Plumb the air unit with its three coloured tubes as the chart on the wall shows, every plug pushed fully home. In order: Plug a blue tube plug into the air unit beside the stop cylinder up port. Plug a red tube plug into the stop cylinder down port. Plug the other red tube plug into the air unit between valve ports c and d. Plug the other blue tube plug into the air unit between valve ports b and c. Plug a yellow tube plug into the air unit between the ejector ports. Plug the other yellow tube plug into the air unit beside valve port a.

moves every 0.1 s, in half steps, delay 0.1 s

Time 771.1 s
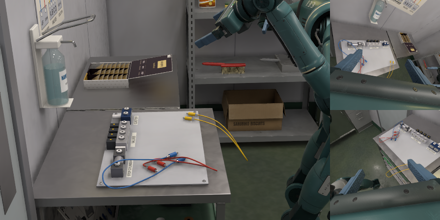C522 R572612701466561429410501544110e611624796 L528583594439552560547463580110e603615553

hold
B500501501
B501504502
B502508504
B503512505
B504516507
B505519509
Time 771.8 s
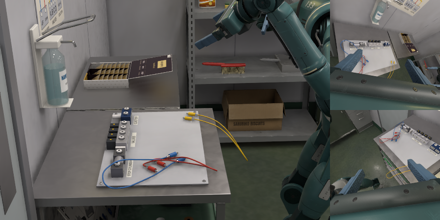C522 R570612697467561428410501543110e608624792 L527583590438552559546463581110e603615549

B506522511
B507525513
B507528514
B508531515
B508533516
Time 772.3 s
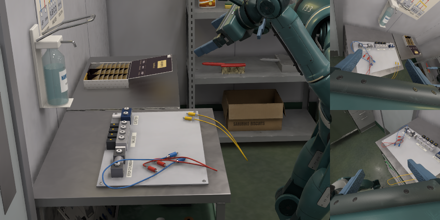C522 R563612682470561427408501539110e597624779 L525583573436552556543463583110e603615536

B509535517
B509537517
B510537518
B510538519
B510538519
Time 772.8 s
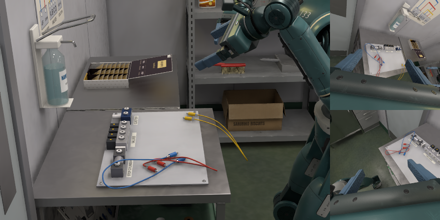C522 R553612656475561425405501532110e579624752 L523583544432552551537463586110e603615511

B509539519
B509538518
B509537517
B509536517
B509534517
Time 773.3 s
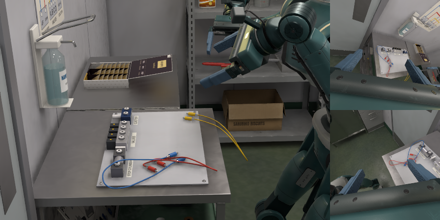C522 R546612633480561424403501526110e567624733 L523583519429552547531463588110e605615493

B508531516
B507529514
B507527513
B506523511
B505520510
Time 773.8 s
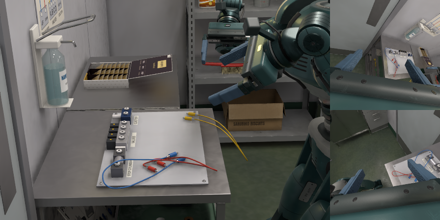C522 R541612611485561423402501520110e556624712 L525583496426552543526463589110e608615475

B505517508
B504513506
B503509505
B501505503
hold
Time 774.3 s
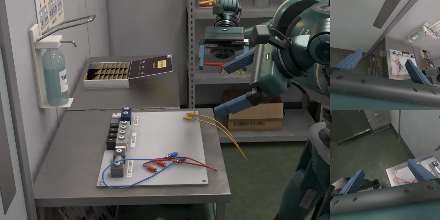C522 R539613600487562422402501517110e551624701 L526583485425552541523463590110e610615466

hold
hold
hold
hold
hold
hold
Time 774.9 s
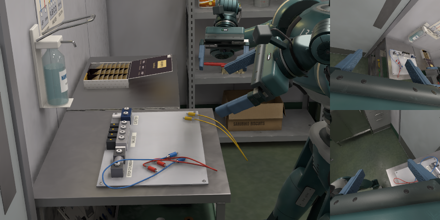C522 R539612600487561422402501517110e551624701 L526583485425552541523463590110e610615466

R482504508506502494460
R464510518513504486460
R450524525522508478460
R443540529529510474460
R443554529533512469460
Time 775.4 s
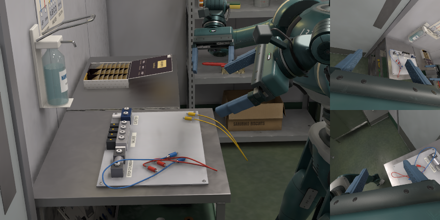C522 R529618604493574433404512523080e548621700 L526583485425552541523463590110e610615466

R446564527536516470460
R450570525538518471460
R454572524539518472460
R458574522539518475467
R459578521540520477500
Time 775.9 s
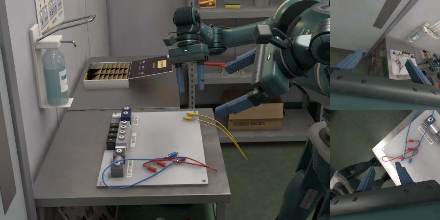C522 R517635611508591460413526542048e543618694 L526583485425552541523463590110e610615466

R463580519539520480500e475482466
R466580517541520483500e474468467
R467582519542520485500e473472458
R469582518540518486500e476490447
R471586514540518489500e477492441
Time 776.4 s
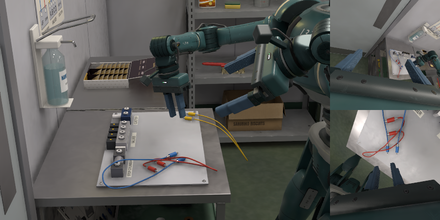C522 R507659616522597497429518568028e535613680 L526583485425552541523463590110e610615466

R475586512539518491500e481500435
R478576510534516494500e486510436
R486570508528512496500
R491556505518506499500
R495542503507502500500
